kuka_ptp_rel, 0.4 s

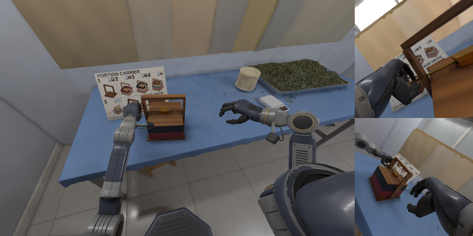R joints 93 37 -54 114 88 -78 -38, 431 -301 985, 44 31 -85, 69 49 53, 26, tips 15 27 124, 23 67 125, 6 67 125, -10 40 66, -22 39 60. L joints -6 20 -9 90 -13 -32 22, 650 83 893, 66 -14 -74, -75 0 -66, 0, tips 18 -35 106, 19 -53 108, 7 -45 63, -11 -43 56, -22 -42 51. Torso joints 521. Base. Head -12 47. Camera 111 -18 1382, 67 -14 -73, -21 -98 0

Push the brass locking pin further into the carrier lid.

L: GRIP(18.8)
L: SET_thumb({thumb_x -1.2, thumb_y 15.1, thumb_z 0.5})
L: SET_index({index_x -2.5, index_y -18.8, index_z -0.2})
L: SET_middle({middle_x 0.0, middle_y 1.0, middle_z 7.1})
L: SET_ring({ring_x 1.2, ring_y 3.3, ring_z 3.4})
L: SET_little({little_x -0.7, little_y 0.1, little_z 3.2})
